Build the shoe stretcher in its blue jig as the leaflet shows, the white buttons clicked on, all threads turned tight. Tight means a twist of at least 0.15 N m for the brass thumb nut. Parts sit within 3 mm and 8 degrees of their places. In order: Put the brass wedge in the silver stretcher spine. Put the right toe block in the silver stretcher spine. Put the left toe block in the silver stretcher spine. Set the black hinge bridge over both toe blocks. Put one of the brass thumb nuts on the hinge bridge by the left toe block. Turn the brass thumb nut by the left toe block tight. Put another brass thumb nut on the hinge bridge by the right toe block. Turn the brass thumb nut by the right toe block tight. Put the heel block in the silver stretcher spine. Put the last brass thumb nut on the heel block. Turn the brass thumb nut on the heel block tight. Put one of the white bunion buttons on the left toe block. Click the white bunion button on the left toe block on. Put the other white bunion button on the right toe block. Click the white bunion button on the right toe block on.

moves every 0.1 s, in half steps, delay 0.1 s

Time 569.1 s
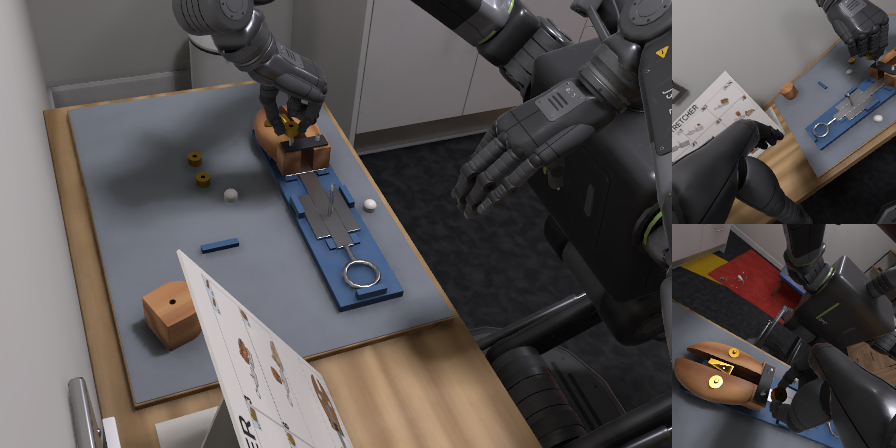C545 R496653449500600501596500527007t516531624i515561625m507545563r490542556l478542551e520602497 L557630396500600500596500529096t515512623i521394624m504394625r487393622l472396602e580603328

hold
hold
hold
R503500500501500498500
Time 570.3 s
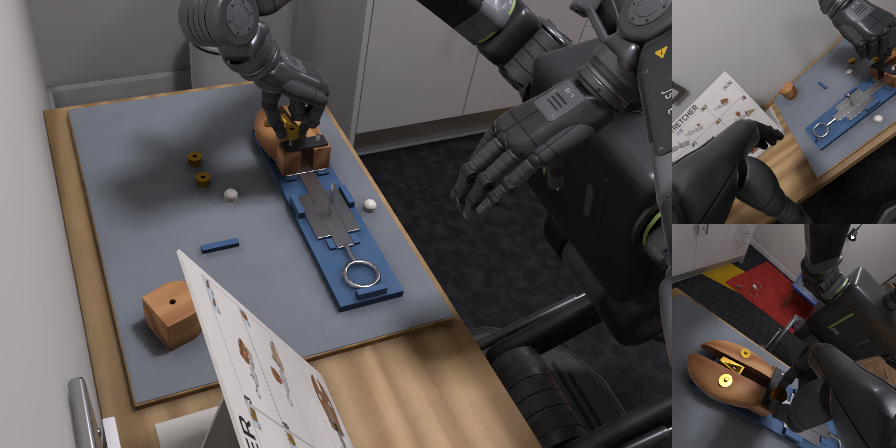C545 R497657451501600502593499536007t516531624i515561625m507545563r490542556l478542551e520602497 L557630396500600500596500529096t515512623i521394624m504394625r487393622l472396602e580604328

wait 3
R502502501
R502506501
R503510500
R503512500
hold
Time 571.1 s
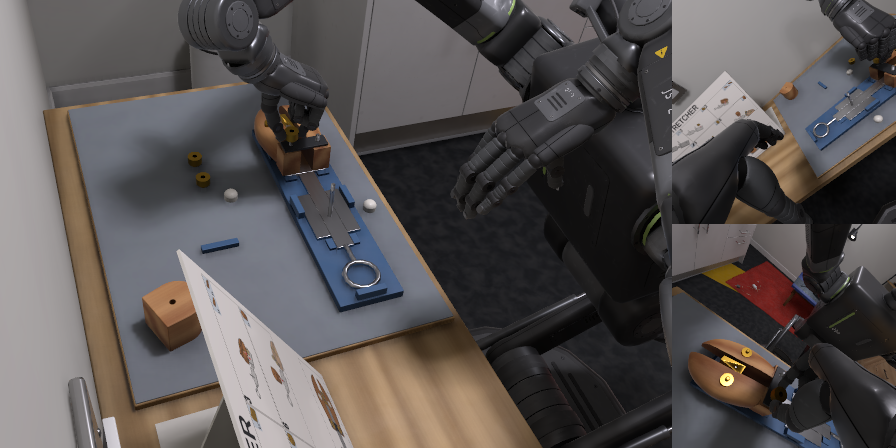C545 R497658451501600502593499536007t516531624i515561625m507545563r490542556l478542551e520603497 L557630396500600500596500529096t515512623i521394624m504394625r487393622l472396602e580604328

R502502501
hold
hold
R502500501500506500500
R502500501499522502500
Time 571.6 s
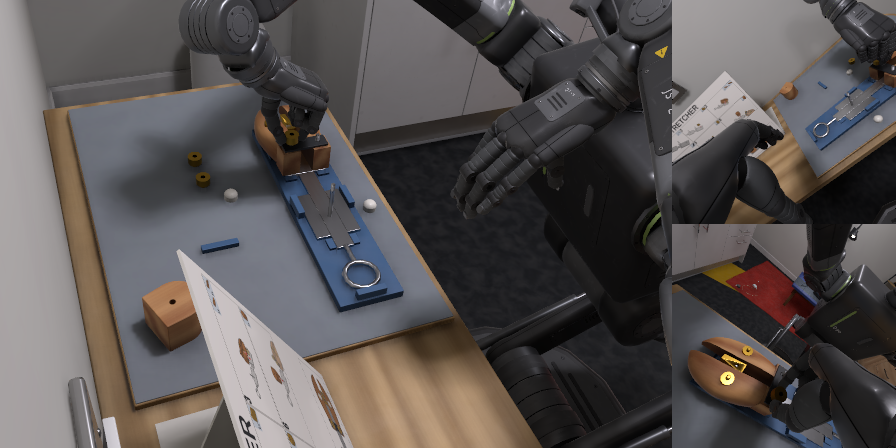C545 R497659451501600502593499536007t516531624i515561625m507545563r490542556l478542551e520603497 L557630396500600500596500529096t515512623i521394624m504394625r487393622l472396602e580604328

R502500501499544502500
R502498501499570502500
R502498501498590499500
R502498501498602499500
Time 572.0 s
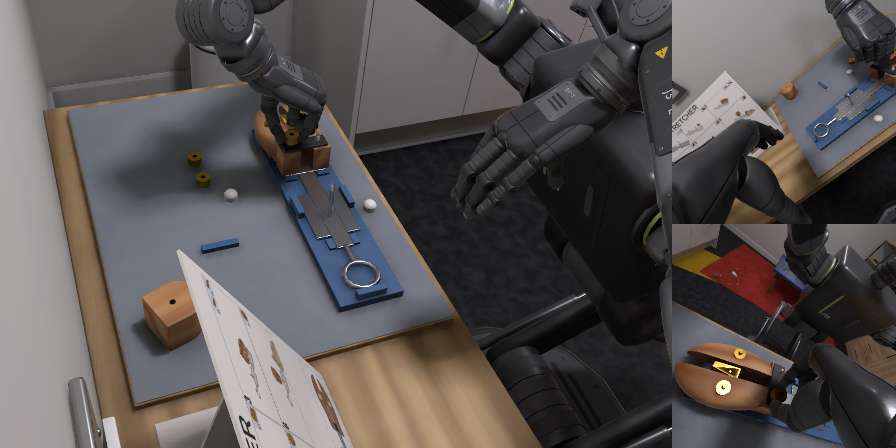C545 R497660451500600501599500512007t516531624i515561625m507545563r490542556l478542551e520604502 L557630396500600500596500529096t515512623i521394624m504394625r487393622l472396602e580604328

R502500501498606499500
R503498503500608500500
R503498503500608500500
R503498503500608500500
